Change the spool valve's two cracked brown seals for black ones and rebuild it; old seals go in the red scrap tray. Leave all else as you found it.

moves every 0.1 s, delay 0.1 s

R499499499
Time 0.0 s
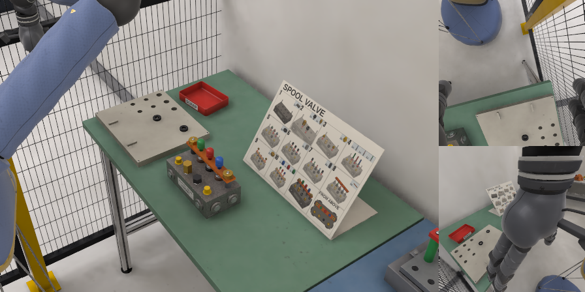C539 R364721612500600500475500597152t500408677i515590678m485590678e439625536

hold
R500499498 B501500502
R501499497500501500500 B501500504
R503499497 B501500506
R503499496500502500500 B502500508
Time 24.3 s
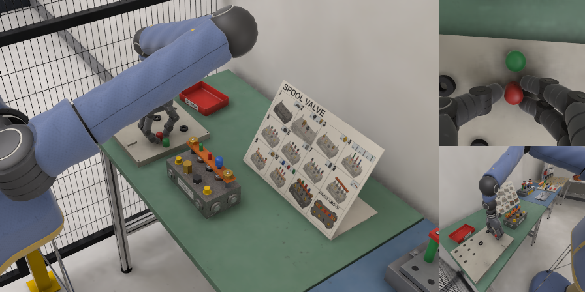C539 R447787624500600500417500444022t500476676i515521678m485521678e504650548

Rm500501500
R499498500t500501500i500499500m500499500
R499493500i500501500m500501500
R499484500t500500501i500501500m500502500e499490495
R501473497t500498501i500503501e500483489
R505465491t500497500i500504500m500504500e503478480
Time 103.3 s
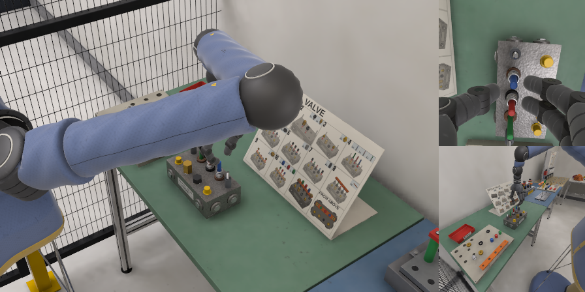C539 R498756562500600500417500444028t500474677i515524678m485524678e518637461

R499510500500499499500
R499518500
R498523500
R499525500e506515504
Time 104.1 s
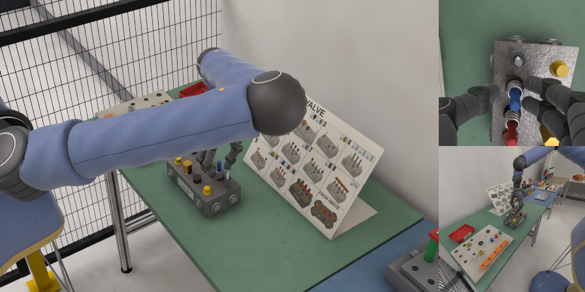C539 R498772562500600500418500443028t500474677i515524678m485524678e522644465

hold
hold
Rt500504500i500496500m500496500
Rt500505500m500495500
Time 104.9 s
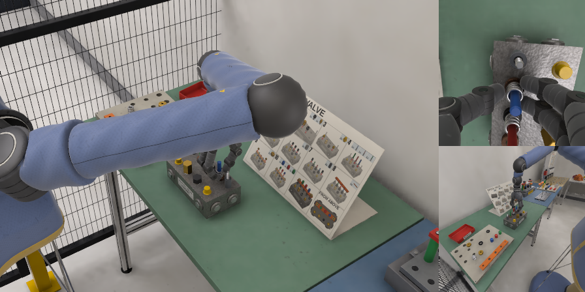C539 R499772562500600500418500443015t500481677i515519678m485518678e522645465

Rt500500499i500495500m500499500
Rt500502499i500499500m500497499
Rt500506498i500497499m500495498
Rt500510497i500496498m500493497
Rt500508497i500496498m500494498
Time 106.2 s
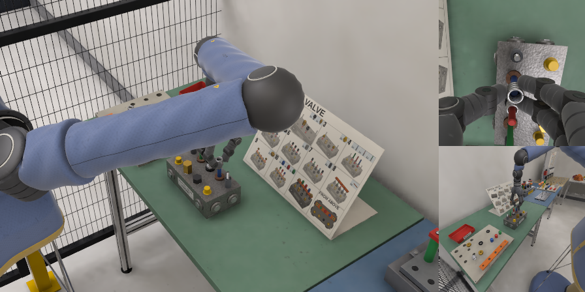C539 R498758562501600501418501443011t500483676i515516678m485517678e519637461

R499492500
hold
Rm500491497
hold
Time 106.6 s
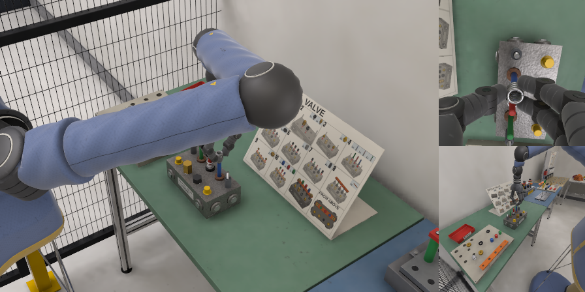C539 R499756562500600500418500443011t500483676i515516677m485517678e518636461

R498498501i500495498
R495498507t500509496
R491497515i500494498
R485496526
R479494536e498492539
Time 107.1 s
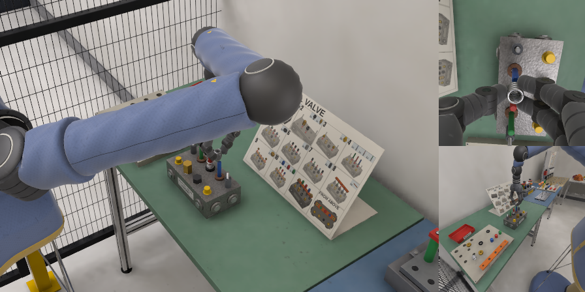C539 R496755566500600500418500443010t500484676i515516677m485517678e518635469

R475494544e496491548
R473495548e495493551
R473499548e496498550
R473503548e495501552
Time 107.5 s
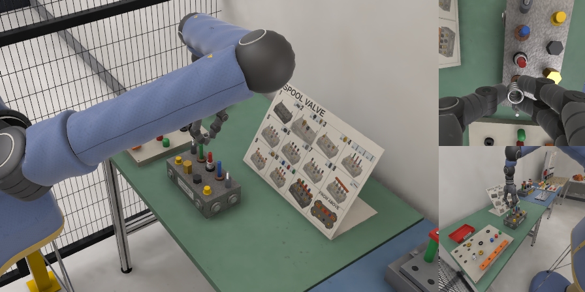C539 R486754586501600500418500443010t500484676i515516677m485517678e516631492

R473507548e493504553
R474510547e492507551
R474511547e491510550
R474510547e489510550
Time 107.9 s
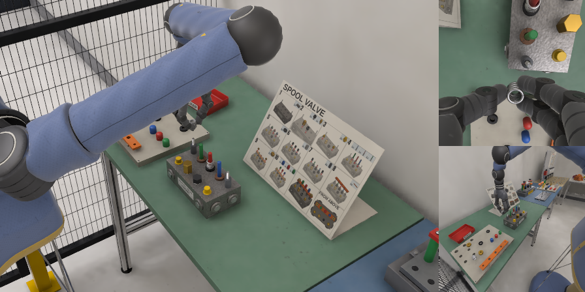C539 R475758606501600499418500443010t500484676i515516677m485517678e511632516

R473511547e487511549
R473511547501501500500e485512548
R474511547e483513547
R474511547501500500500e481513547
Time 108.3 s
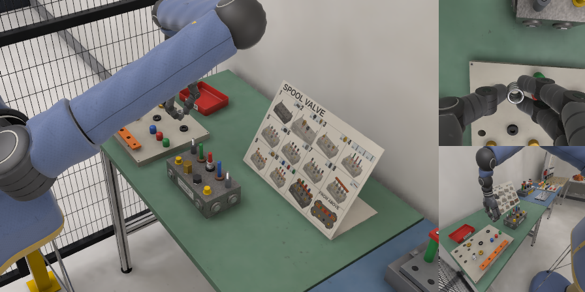C539 R464763627500600499417500444010t500484676i515516677m485517678e504636538

R473511547e479514546
R474511547e477515545
R474511547e475516544
R474511548e473516543
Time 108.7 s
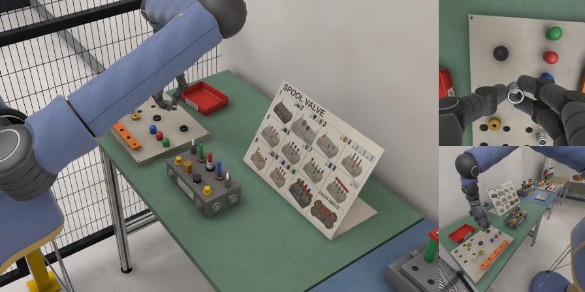C539 R453768648500600499417500444010t500484676i515516677m485517678e493642559

R474511547e471516542
R474511546e469517541
R476510544e469516537
R478510540e471516533
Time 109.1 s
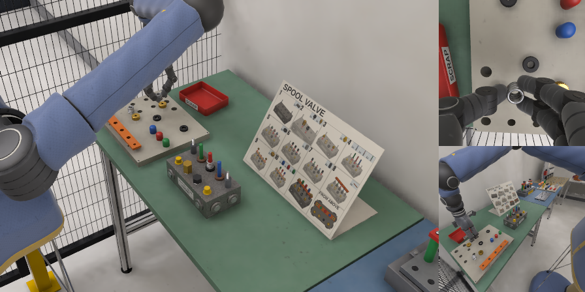C539 R443773669500600499417500444010t500484676i515516677m485517678e479648576

R484507529e478513524
R490503518e486509515
R496500508501500500500e494506507
R498499502e499503502
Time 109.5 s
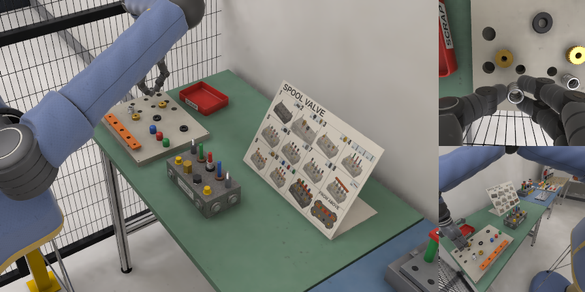C539 R437776680500600499417500444010t500484676i515516677m485517678e471651584

hold
hold
R500505499
R499512499
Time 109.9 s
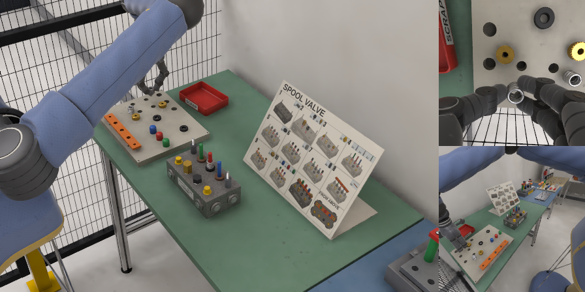C539 R437777680500600500417500444010t500484676i515516677m485517678e472652584

R499518499
R499519500
R499515500
R499510499t500506498i500496499m500492498
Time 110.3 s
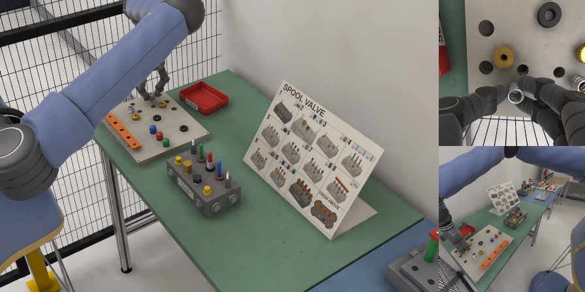C539 R437785680500600500417500444010t500484676i515516677m485517678e472657585

R499504499t500502499i500499499m500497499
Rt500499500i500501500m500501500
Rt500498500i500502500m500503500
Rt500497500i500503500m500504500
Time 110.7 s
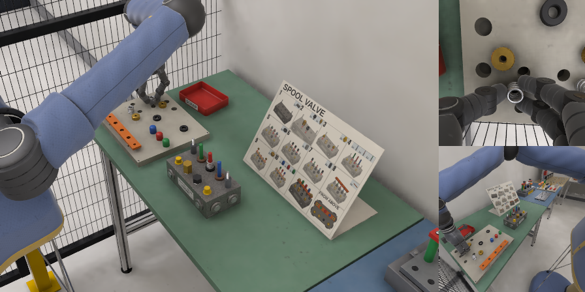C539 R437787680500600500417500444012t500482676i515517677m485517678e472658585

Rt500497500i500503500m500504500
hold
Rt500498500
Rt500498500i500501500
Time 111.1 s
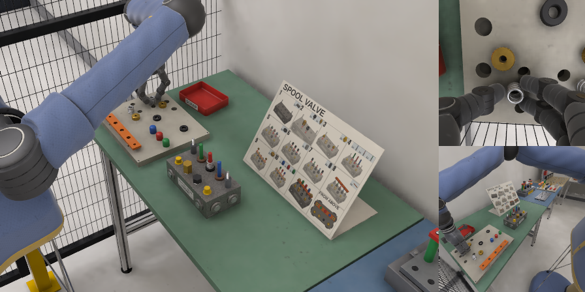C539 R437787680500600500417500444020t500478676i515520678m485522678e472658585

hold
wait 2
R499494500t500498500i500502500m500501499
R499488500
R499481499m500501500
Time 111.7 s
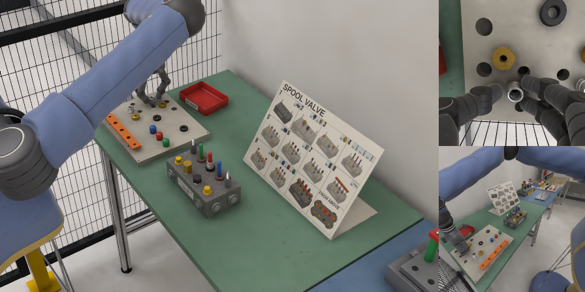C539 R437784680500600500417500444023t500476676i515522678m485522678e472657585

R499477499
R499479500
R499485500
R499493500
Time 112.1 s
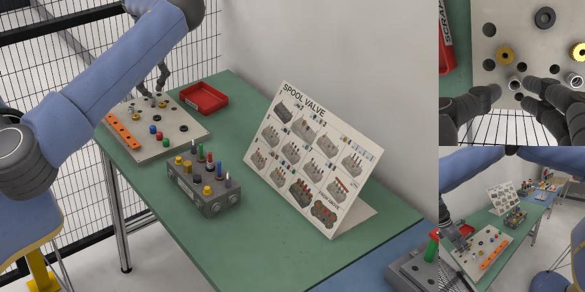C539 R437776680500600500417500444025t500476676i515523678m485523678e472652583

hold
hold
R499499499t500497502i500504502m500503501
Rt500480506i500520506m500519505
Rt500457506i500541506m500538505
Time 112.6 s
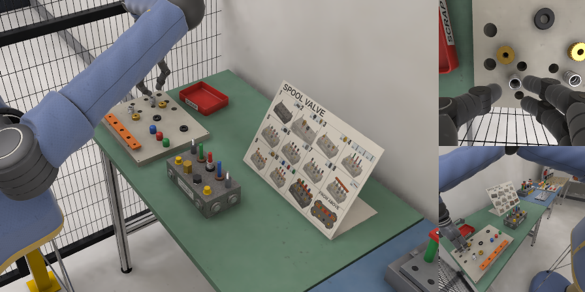C539 R437776680500600500417500444028t500474678i515525679m485524679e472652583

Rt500447501i500557500m500556500
Rt500455495i500545495m500550495
Rt500473494i500530493m500533494
Rt500484495i500514496
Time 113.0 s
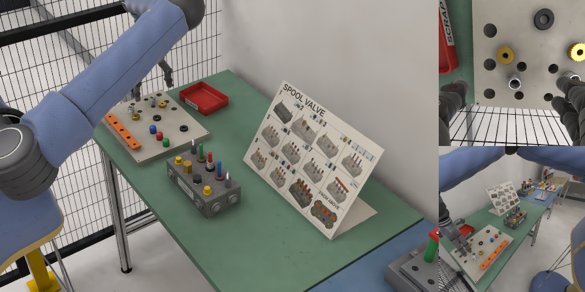C539 R437776680500600500417500444141t500418680i515581681m485582681e472652583

hold
hold
R502498493t500508500i500491500m500492500e503497496
R506496485500499500500t500513500i500488500m500488500
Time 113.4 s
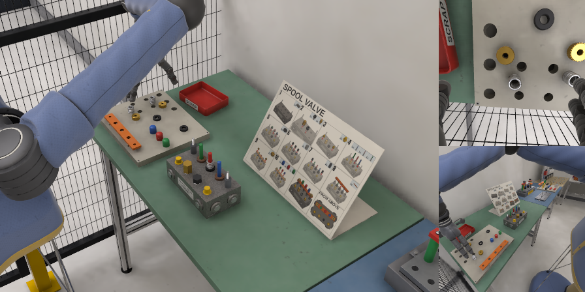C539 R437776680500600500417500444152t500407676i515591678m485590678e473651583

R512494474500497500500t500512500i500489500m500489500
R518492464500496500500t500509499i500490499m500490499
R522492456500495500500t500507500i500489500m500490500
R524492452500495500500t500506500i500489500m500489500
